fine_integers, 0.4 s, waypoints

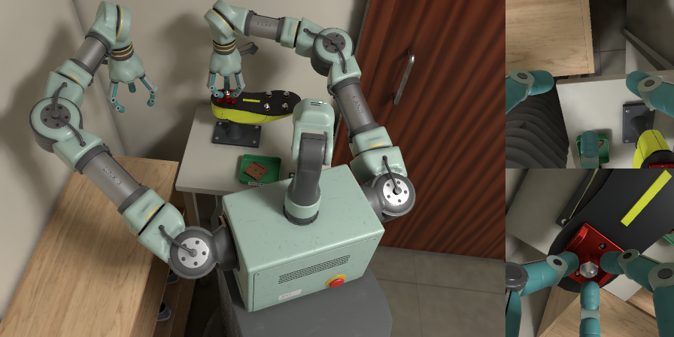R 555 3 192, -1 0 -100, -95 31 1, 22, tips 0 -20 147, 17 9 146, -16 10 146. L 544 261 243, 0 -1 -100, 100 -1 0, 70, tips 0 43 146, 37 -21 147, -37 -21 147. Base. Camera -371 238 1069, 57 -20 -79, -31 -95 1
55491,348,19249,18421,-25359,-38,2239,0,-1954,14659,1681,942,14640,-1613,961,14608,54425,26075,24328,22280,22083,-102,6957,0,4290,14642,3729,-2140,14666,-3677,-2124,14666,0,0,0

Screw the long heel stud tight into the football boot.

55566,317,19006,22985,-21355,-72,2296,0,-1969,14668,1728,959,14657,-1658,975,14625,54437,26051,24328,22279,22083,-107,6962,0,4267,14639,3806,-2207,14705,-3659,-2071,14654,-21,8,0
